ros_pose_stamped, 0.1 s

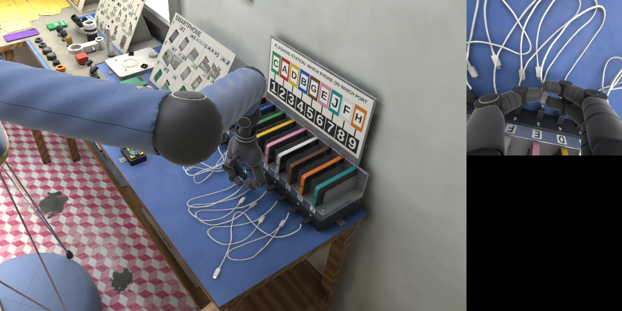R 713 -463 51, 3 2 -100, -21 98 1, 1, tips 0 -14 159, 15 6 160, -15 13 161. Base. Camera 107 -1206 1001, 45 60 -66, 81 -59 1
pose: {position: {x: 0.7126, y: -0.4627, z: 0.0512}, orientation: {x: -0.105, y: 0.994, z: 0.006, w: 0.014}}
gripper: {position: 0.0012}
thumb: {thumb_x: 0.0000, thumb_y: -0.0139, thumb_z: 0.1586}
index: {index_x: 0.0152, index_y: 0.0062, index_z: 0.1605}
middle: {middle_x: -0.0152, middle_y: 0.0133, middle_z: 0.1606}
base: {forward: 0.0000, left: 0.0000, turn_left: 0.000}

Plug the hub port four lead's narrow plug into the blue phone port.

pose: {position: {x: 0.7136, y: -0.4588, z: 0.0643}, orientation: {x: -0.106, y: 0.994, z: 0.006, w: 0.013}}
gripper: {position: 0.0000}
thumb: {thumb_x: 0.0000, thumb_y: -0.0049, thumb_z: 0.1536}
index: {index_x: 0.0152, index_y: -0.0006, index_z: 0.1564}
middle: {middle_x: -0.0152, middle_y: 0.0053, middle_z: 0.1566}
